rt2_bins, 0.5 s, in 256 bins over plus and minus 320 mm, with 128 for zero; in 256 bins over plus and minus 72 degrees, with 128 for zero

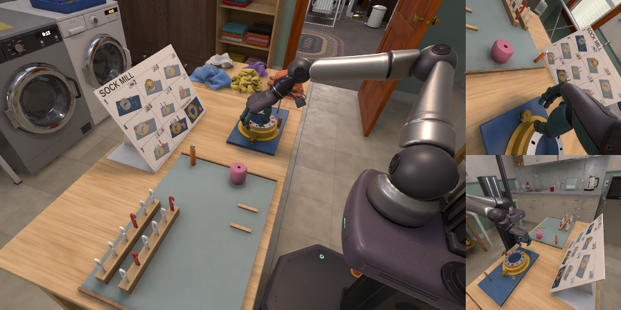R 502 -203 99, 11 -13 -98, 76 65 0, 33, tips 15 23 124, 24 71 125, 6 71 125, -10 40 66, -21 39 60. Base. Camera 286 516 624, 28 -69 -67, -90 -43 7

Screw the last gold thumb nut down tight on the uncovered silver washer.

0 128 128 110 128 128 128 166 128 128 128 128 128 128 128 128 128 128 128 128 128 128 128 128 128 128
